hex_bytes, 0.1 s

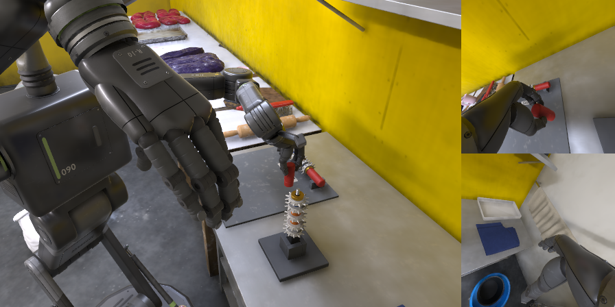R -56 207 266, 0 100 0, 82 0 -58, 96, tips 15 -12 123, 21 106 124, 4 106 125, -13 107 122, -28 104 102. L 151 571 769, 0 100 0, -73 0 -68, 20, tips 15 -28 124, 23 -64 125, 6 -63 125, -10 -42 57, -22 -42 51. Base. Camera 731, -2 55 83, 100 4 0

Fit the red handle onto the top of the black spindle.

8027FB7FE80080080000080080080080080080080080080080080080080080080082D85B77880280574AF0F8008008008008008008008008007F47F87F9800800800800800800
